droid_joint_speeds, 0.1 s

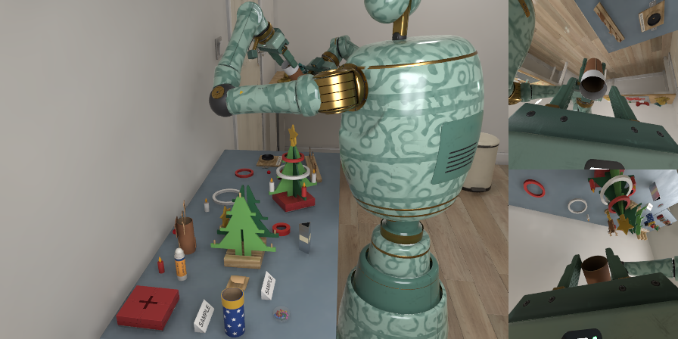R joints 71 31 -52 113 116 -80 4, 439 16 1105, 0 81 -59, -100 0 0, 45. L joints 83 34 -37 106 147 -121 25, 439 96 1208, -1 -66 -75, 100 0 -1, 62. Torso joints 324. Base. Camera -735 1032 1484, 76 -51 -40, -57 -82 -4

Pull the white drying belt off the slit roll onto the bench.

[0.00, -0.01, 0.00, -0.01, 0.00, 0.00, 0.00, 0.61, -0.19, -0.10, 0.02, 0.07, -0.24, 0.12, -0.06, 0.44, 0.000, 0.000, 0.000, 0.00]
